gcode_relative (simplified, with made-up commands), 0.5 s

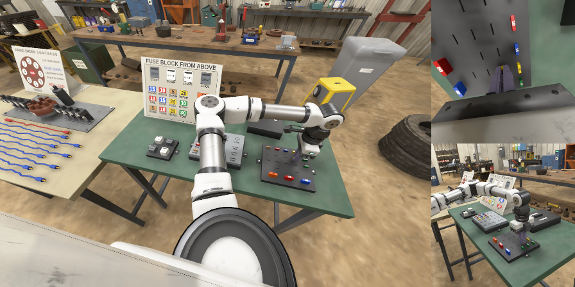R 661 -238 31, 0 0 -100, 100 -1 0, 4. Base. Camera 245 18 541, 62 15 -77, 23 -97 0

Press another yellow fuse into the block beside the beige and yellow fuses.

G91 G1 X-1.1 Y25.5 Z51.1 A0.0 B0.0 C0.0 S0.0
